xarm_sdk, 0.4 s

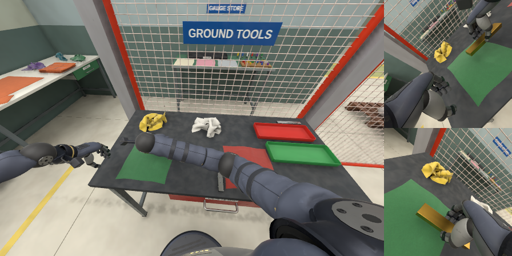R 542 40 934, -1 0 -100, 95 -33 0, 26, tips 15 26 124, 20 67 126, 4 67 126, -12 67 122, -28 64 110. L 530 293 962, 0 0 -100, -86 52 0, 34, tips 15 -22 125, 21 -71 126, 4 -71 125, -12 -72 122, -27 -74 109. Base. Head -15 45. Camera 130 -20 1478, 68 -18 -71, -26 -97 0
right.set_servo_cartesian([542.1, 39.8, 933.5, -179.8, 0.4, 71.0])
right.set_gripper_position(230)
right.move_thumb(14.8, 26.2, 124.2)
right.move_index(19.9, 67.1, 125.6)
right.move_middle(4.2, 67.2, 125.6)
right.move_ring(-12.1, 66.8, 122.0)
right.move_little(-27.5, 63.7, 109.5)
left.set_servo_cartesian([529.5, 293.3, 961.9, 179.9, 0.2, -121.1])
left.set_gripper_position(299)
left.move_thumb(15.1, -22.4, 124.5)
left.move_index(21.0, -71.2, 125.5)
left.move_middle(4.1, -71.3, 125.3)
left.move_ring(-12.4, -72.0, 121.7)
left.move_little(-27.4, -74.2, 109.1)
base.move(0.0, 0.0, 0.0)
head.move(-14.9, 45.0)

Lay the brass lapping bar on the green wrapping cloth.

right.set_servo_cartesian([537.3, 103.4, 912.1, -180.1, 0.1, 70.0])
right.set_gripper_position(100)
right.move_thumb(15.8, 59.1, 111.2)
right.move_index(20.6, 47.4, 119.2)
right.move_middle(4.1, 56.9, 121.1)
right.move_ring(-11.5, 61.3, 120.2)
left.set_servo_cartesian([528.7, 293.1, 962.2, 179.9, 0.2, -121.1])
left.set_gripper_position(298)
left.move_thumb(14.7, -22.8, 124.3)
left.move_index(20.9, -71.2, 125.5)
left.move_middle(4.1, -70.6, 124.8)
left.move_ring(-12.4, -72.4, 121.7)
left.move_little(-27.3, -74.0, 109.0)
base.move(-0.1, 0.0, 0.0)
head.move(-14.8, 45.1)
